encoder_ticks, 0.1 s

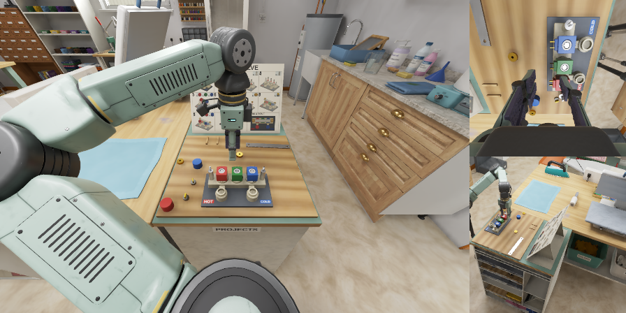R joints -67 116 63 114 55 101 -146, 595 5 134, 0 0 -100, -100 1 0, 44. Torso joints 560. Base. Head 0 43. Camera 239 0 435, 73 0 -68, 0 -100 0
1282,3371,2770,3343,2671,3198,389,44,560,0,0,2048,2046,2537

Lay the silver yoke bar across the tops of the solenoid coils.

1383,3393,2829,3267,2692,3183,391,44,559,0,0,2048,2046,2537
